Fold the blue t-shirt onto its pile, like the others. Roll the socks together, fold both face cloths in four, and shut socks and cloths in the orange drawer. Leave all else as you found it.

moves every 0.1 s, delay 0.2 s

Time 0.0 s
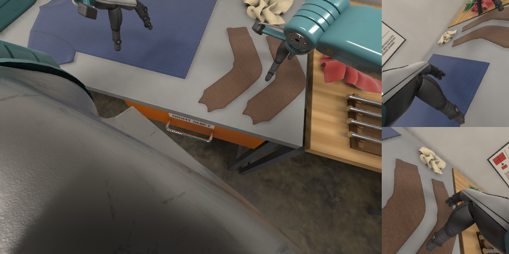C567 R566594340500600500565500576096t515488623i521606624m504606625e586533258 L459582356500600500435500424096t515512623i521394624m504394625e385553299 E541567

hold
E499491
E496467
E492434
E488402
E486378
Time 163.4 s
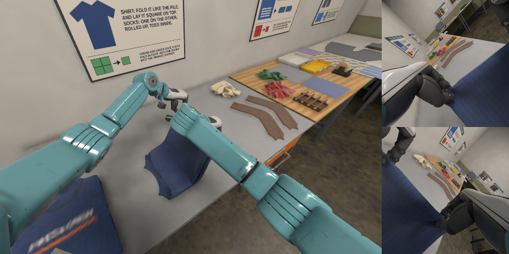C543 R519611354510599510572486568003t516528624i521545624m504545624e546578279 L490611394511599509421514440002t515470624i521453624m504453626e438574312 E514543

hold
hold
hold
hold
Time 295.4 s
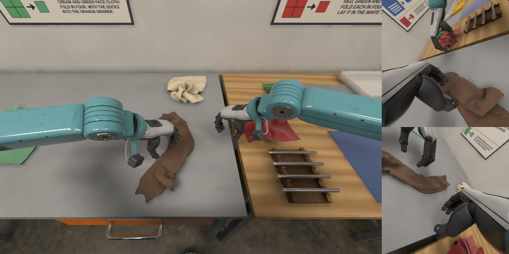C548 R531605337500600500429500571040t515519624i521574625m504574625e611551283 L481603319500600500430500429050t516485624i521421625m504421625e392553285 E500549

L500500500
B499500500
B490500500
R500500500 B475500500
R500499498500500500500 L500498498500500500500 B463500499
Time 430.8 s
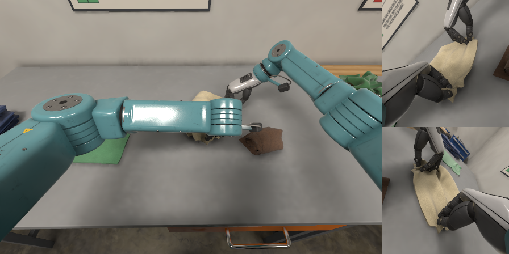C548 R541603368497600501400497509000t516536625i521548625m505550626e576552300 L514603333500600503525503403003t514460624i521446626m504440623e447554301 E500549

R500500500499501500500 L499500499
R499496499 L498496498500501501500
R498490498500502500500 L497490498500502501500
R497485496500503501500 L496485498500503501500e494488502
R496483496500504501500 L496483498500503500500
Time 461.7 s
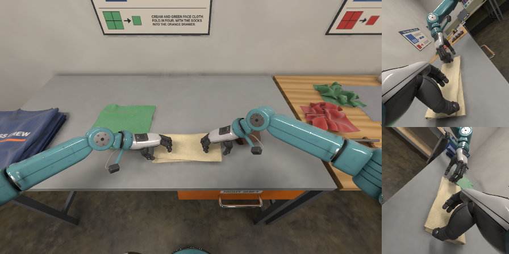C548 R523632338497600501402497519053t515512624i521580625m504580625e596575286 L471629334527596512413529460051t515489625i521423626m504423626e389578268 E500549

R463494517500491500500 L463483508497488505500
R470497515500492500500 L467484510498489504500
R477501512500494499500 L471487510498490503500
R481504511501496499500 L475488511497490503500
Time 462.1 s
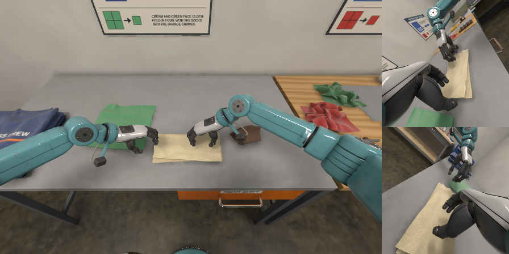C548 R508628344496600500400496506051t515514625i521579625m504580625e579573294 L456622337518598512420521444046t515484624i521423626m504423626e381570265 E500549

R483507510501497500500 L476489512497490503500
R487508509500497500500 L478491512498490503500
R490508506500497500500 L480493512498491503500
R494508503501497500500 L484495511498492503500
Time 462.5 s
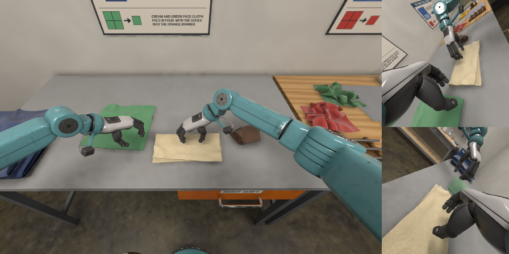C548 R501630348497600500400497500051t515514625i521579625m504580625e570573297 L447617341513599510427516434046t515484624i521423626m504423626e379567264 E500549

R498508501 L488496510498493502500
R500509501 L491496509498494502500
R500509500 L491497508498494502500
R500509500 L492499508498495502500
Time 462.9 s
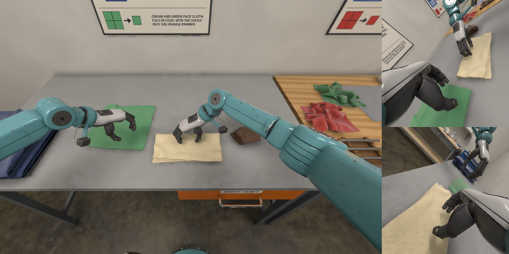C548 R498634350497600500400497496051t515514625i521579625m504580625e563573297 L439615346507599508436511424046t515484624i521423626m504423626e379565265 E500549

R500509500 L494499507498495501500
R500508500 L497499505499496501500
R500506500 L499500503500497501500
hold
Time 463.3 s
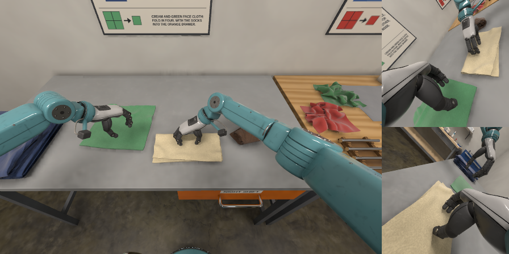C548 R498638350497600500400497496051t515514625i521579625m504580625e561574297 L436614349505600506442508419046t515484624i521423626m504423626e380564267 E500549

R500503500
hold
Ri500500501
Rt499501500 L500500501
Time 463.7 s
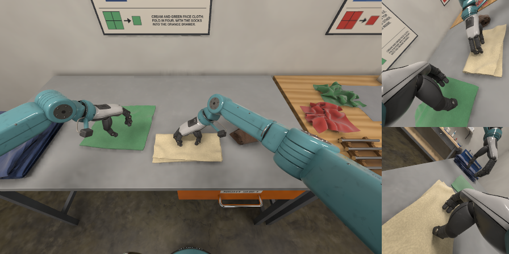C548 R498638350497600500400497496051t516514625i521579625m504579625e560574297 L436614350504600506443507418046t515484624i521423626m504423626e380565267 E500549

Rt499501499
R500502499m500500501
R500500499i499501500
R500498500 L500500500
R500496500
R498495500
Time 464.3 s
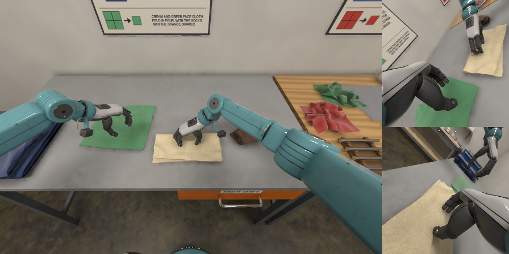C548 R498638350497600500400497496050t515514624i521579626m504579626e561574297 L436614350504600506443507418046t515484624i521423626m504423626e380565267 E500549

R496497500
R493499500t500500501i501500500
R495502500
R498504500m500500499
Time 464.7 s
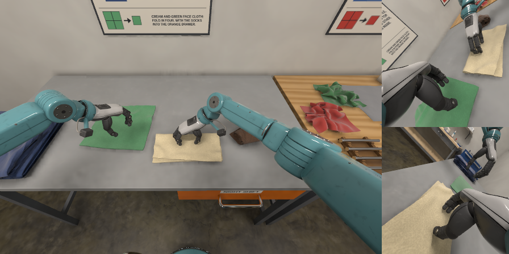C548 R497637350497600500400497496050t515514624i520580626m504579626e560573297 L436614350504600506443507418046t515484624i521423626m504423626e380565267 E500549

R500506500
R500505500
R500504500
hold
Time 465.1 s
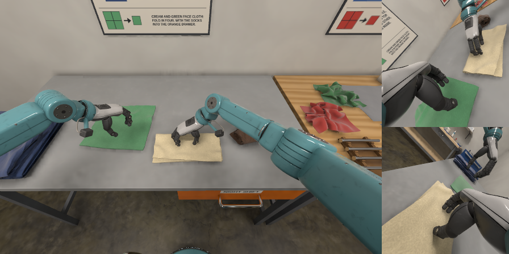C548 R496638350497600500400497496050t515514625i521579626m504579625e558574297 L436614350504600506443507418046t515484624i521423626m504423626e380565267 E500549

Ri500500499
hold
Rm500500501
Rt500500499i499500500
Rt500503499i500498500m500498500
Rt500505500i500496501m500495500
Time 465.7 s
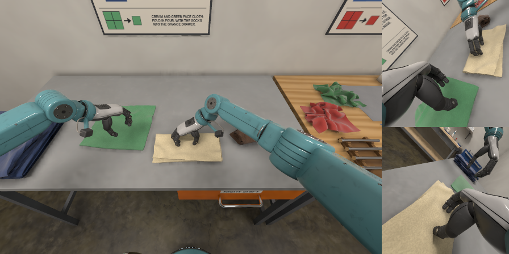C548 R496638350497600500400497496050t515514624i521579625m504579625e558574297 L436614350504600506443507418046t515484624i521423626m504423626e380565267 E500549

Ri500496501m500495500
R500502499t500505500i500495500m500495500
Ri500494500m500495500
Rt500504500i500494500m500495500
Rt500504500i500494500m500495500
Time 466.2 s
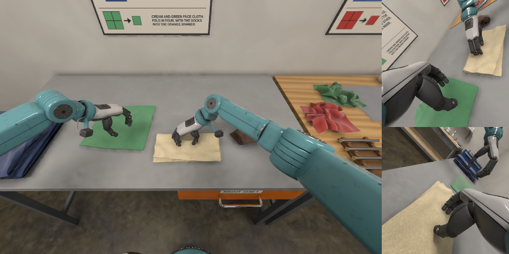C548 R495638350497600500400497496041t515518624i521574626m504573625e558574297 L436614350504600506443507418046t515484624i521423626m504423626e380565267 E500549

Rt500504500i500494500m500495500
Rt500505500i500493500m500495500
Rt500505500i500493500m500495500
Rt500506500i500493500m500495500
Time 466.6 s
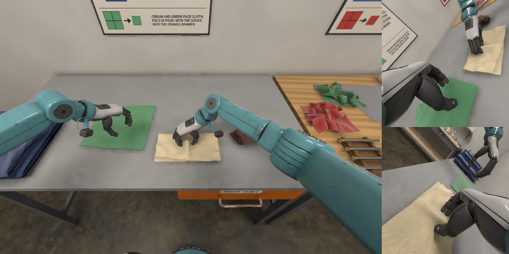C548 R495638350497600500400497496032t515520624i521567626m504567625e558574297 L436614350504600506443507418046t515484624i521423626m504423626e380565267 E500549

Rt500506500i500492499m500495500
Rt500506500i500492499m500495500
Rt501507500i500492499m500495500
Rt501508500i500494500m500495500
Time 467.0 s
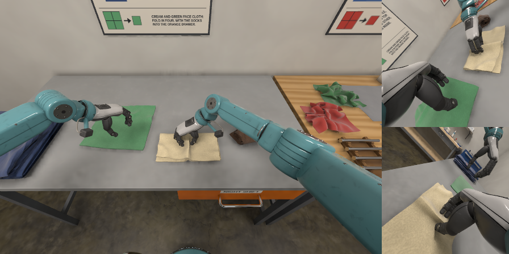C548 R495638350497600500400497496021t515524625i521559626m504561625e558574297 L436614350504600506443507418046t515484624i521423626m504423626e380565267 E500549

Rt500508499i500495500m500495500
Rt500509499i500494500m500495500
Rt500503499i500493499m500494500
Rt500503499i500496499m500493499
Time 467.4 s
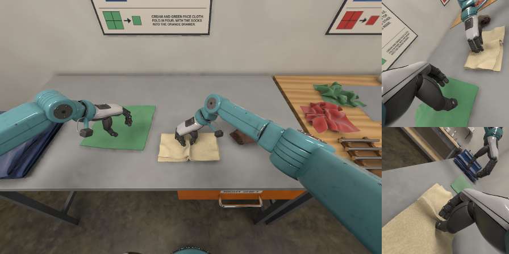C548 R495638350497600500400497496013t515527625i521555626m504557626e558574297 L436614350504600506443507418046t515484624i521423626m504423626e380565267 E500549

Ri499498499m500492499
Rt500506499i499496499m500497498
Rt502521495i498488496m501494496
Rt504535487i498479490m501489493
Rt505543480i497472485m501485492
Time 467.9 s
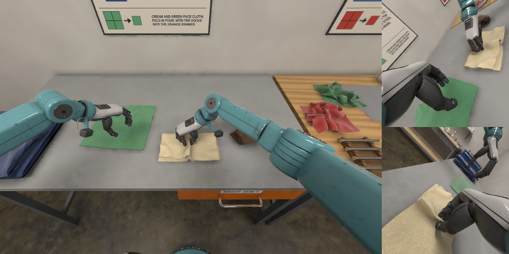C548 R495638350497600500400497496010t515526625i521550626m504552627e558574297 L436614350504600506443507418046t515484624i521423626m504423626e380565267 E500549

hold
Rt505540480i497473485m501486492
Rt505541480i496473484m501485491
hold
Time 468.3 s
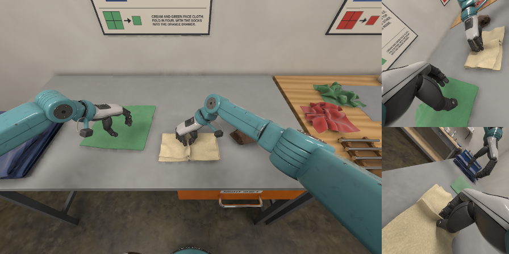C548 R495638350497600500400497496004t515531624i521549625m504551626e558574297 L436614350504600506443507418046t515484624i521423626m504423626e380565267 E500549

hold
hold
R502501499
R502497499499500499500
R501492499
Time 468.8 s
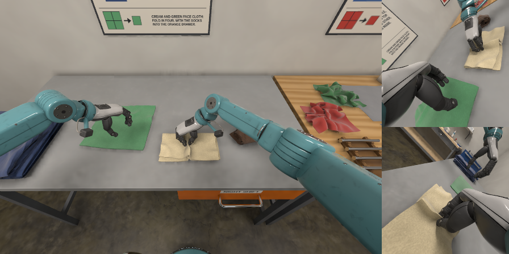C548 R495638350497600500400497496003t516532624i522550626m505551626e559574297 L436614350504600506443507418046t515484624i521423626m504423626e380565267 E500549

R500488499
R499485499
R499484498e510492504
R499483498500500499500
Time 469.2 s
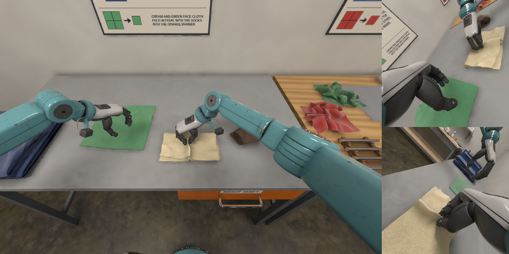C548 R495633350498600500400498496003t516532624i522550625m505551626e561573298 L436614350504600506443507418046t515484624i521423626m504423626e380565267 E500549

R499483497
R497482496
R497482494
R496481492
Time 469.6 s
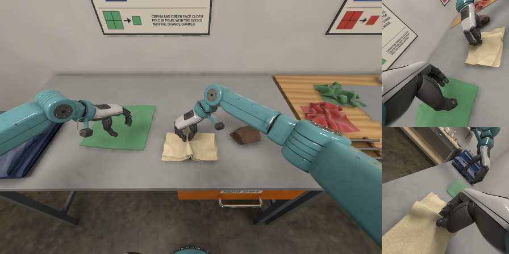C548 R495626348499600500400499496003t516532624i522550625m505551626e565569299 L436614350504600506443507418046t515484624i521423626m504423626e380565267 E500549

R495480490500501499500
R494479488
R493480487
R492482488
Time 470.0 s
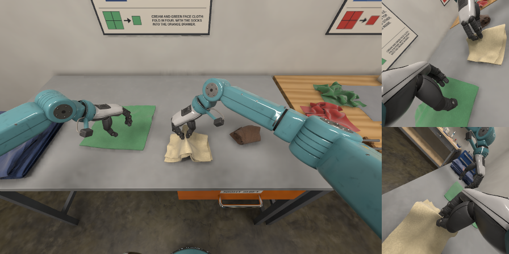C548 R493617344500600500400500497003t516532624i522550625m505551626e569567300 L436614350504600506443507418046t515484624i521423626m504423626e380565267 E500549

R492484489500501500500
R490485489
R489487489499501500500
R490490491499501500500
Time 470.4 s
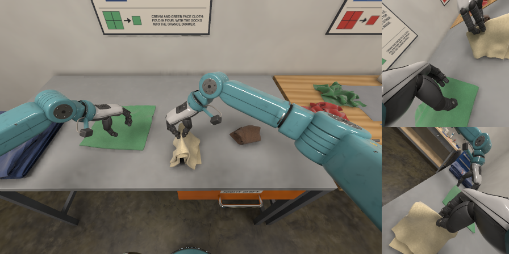C548 R489610339500600500400500499003t516532624i522550625m505551626e570565300 L436614350504600506443507418046t515484624i521423626m504423626e380565267 E500549

R492494494
R496497497
hold
hold
